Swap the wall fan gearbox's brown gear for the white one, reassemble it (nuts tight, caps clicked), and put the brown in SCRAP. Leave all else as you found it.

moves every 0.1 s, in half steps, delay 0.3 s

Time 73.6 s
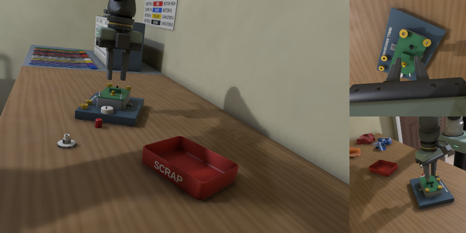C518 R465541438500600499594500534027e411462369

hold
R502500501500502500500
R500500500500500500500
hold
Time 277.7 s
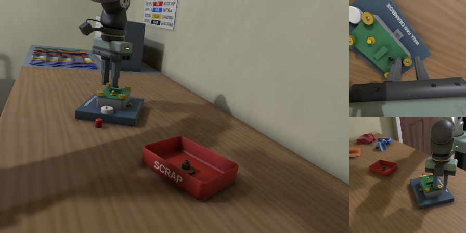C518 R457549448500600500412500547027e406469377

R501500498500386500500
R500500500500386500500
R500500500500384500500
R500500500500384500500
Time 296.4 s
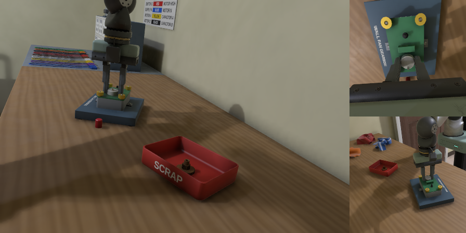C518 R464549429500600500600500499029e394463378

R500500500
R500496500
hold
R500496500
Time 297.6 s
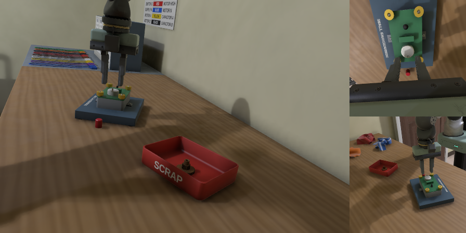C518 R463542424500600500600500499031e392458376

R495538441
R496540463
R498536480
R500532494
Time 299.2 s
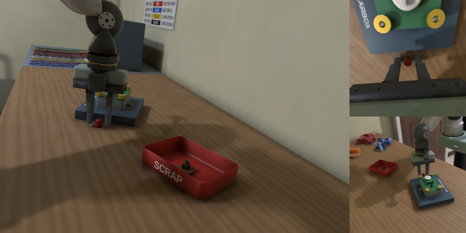C518 R461562403500600500600500499031e392453372

R500500500500500500470
hold
hold
hold
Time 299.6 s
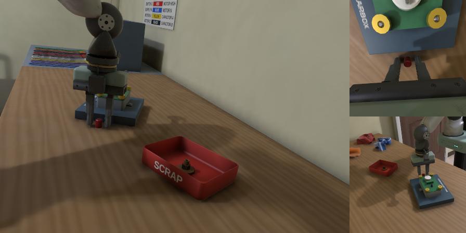C518 R462562403500600500600500499031e392454373

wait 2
R500488500
R500472500
R500450500
R501434503
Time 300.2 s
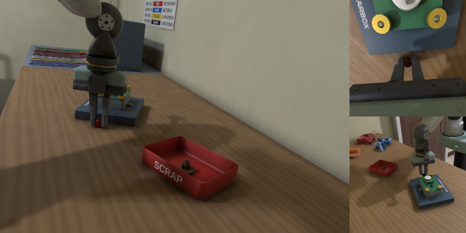C518 R461562403500600500600500499015e392454373

R501438515
R502448532
R505446559
R506446580
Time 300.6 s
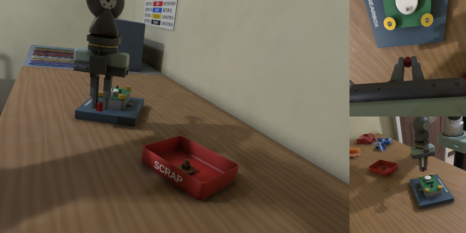C518 R462550404500600500600500499015e390449370

R507468591
R506492593
R507508591
R506514587
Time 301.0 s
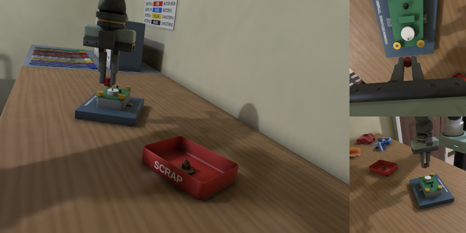C518 R463539418500600500600500499015e390451371

R504518567
R502518543502500501500
R502516520
R502512507
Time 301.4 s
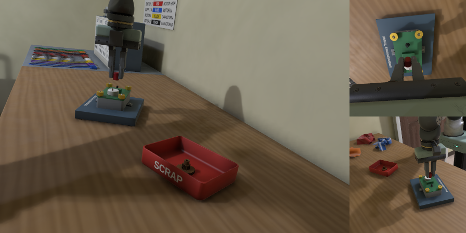C518 R464540438500600499600500499015e396464378

R499506502
hold
hold
hold
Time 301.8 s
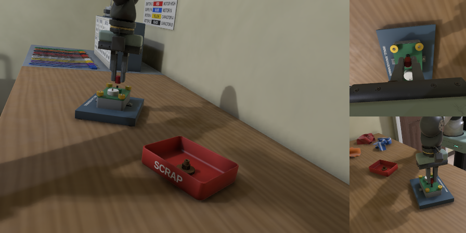C518 R464543442500600500600500499015e399471380

hold
R501502498
R501506498
R500508500
R500510500
R500510500
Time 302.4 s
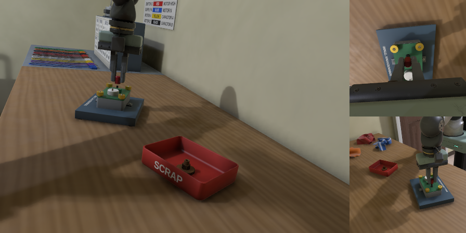C518 R464544442500600500600500499015e399471380

R500510500
R500510500
R500510500
R500510500
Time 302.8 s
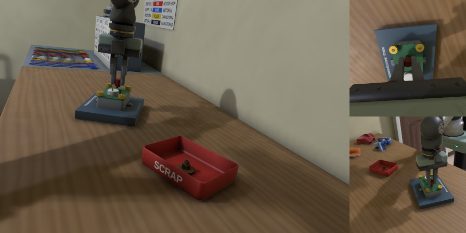C518 R464546442500600500600500499015e399471381

R500510500
R500512500
R500516500
R500520500
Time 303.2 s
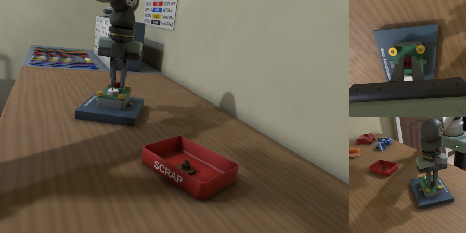C518 R464548442500600500600500499015e399472381

R501524498
hold
hold
R500522500497500501516
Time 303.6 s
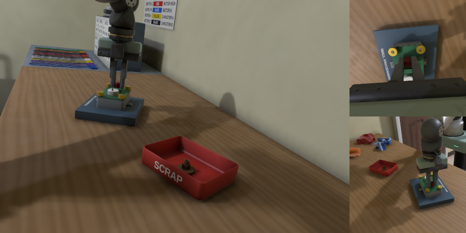C518 R464548442500600500600500499015e399472381

R500520500
hold
R500500500
hold
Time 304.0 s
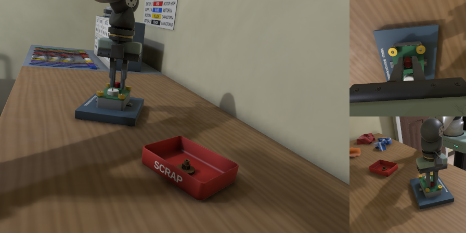C518 R464549442500600500600500499031e400473381

hold
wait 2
R500486500
R500472500
R500464500
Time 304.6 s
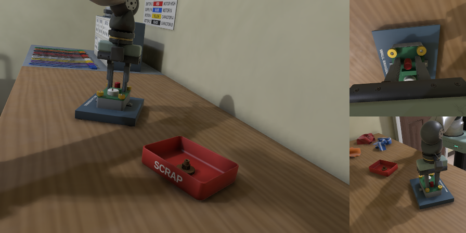C518 R464550442500600500600500499031e399473381

R500460500500500500540
R496446492500500500540
R489436483500500500540
R480436472500500500540
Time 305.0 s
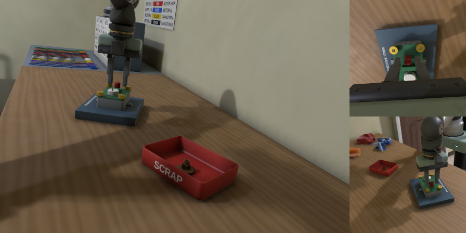C518 R464545442500600500600500499031e399471380

R474446466500500500537
R479464469
R486482478
R493494489
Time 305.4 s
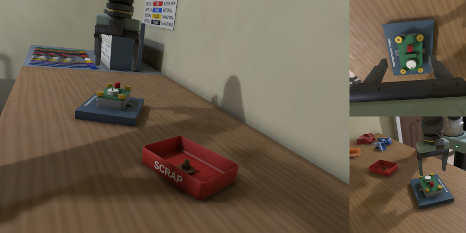C518 R461532438500600500600500499103e396462377

hold
R500500500
hold
hold
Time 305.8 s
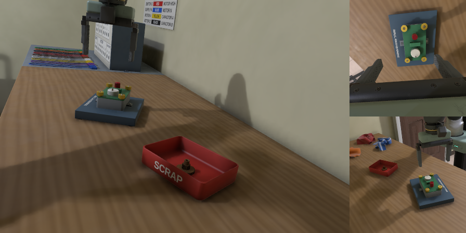C518 R458526433500600500600500499110e391454374

hold
hold
hold
hold
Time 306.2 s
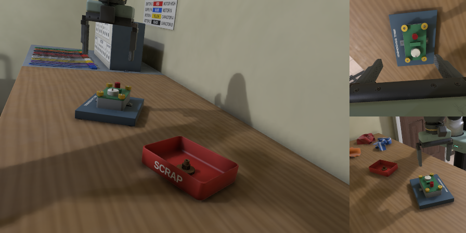C518 R458526433500600500600500499110e391455374

hold
hold
hold
hold
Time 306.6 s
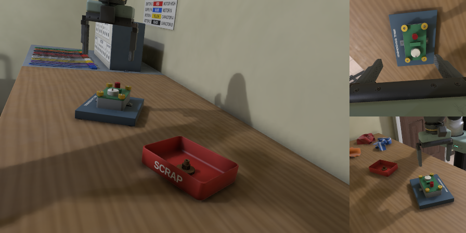C518 R458526433500600500600500499110e391455374

done
